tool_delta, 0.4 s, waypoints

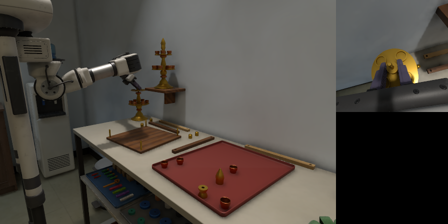R -207 162 1461, 57 71 42, 59 0 -81, 25. Base. Camera 387, 0 22 97, 100 1 0

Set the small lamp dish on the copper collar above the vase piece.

R491500508500500501487 B500500500
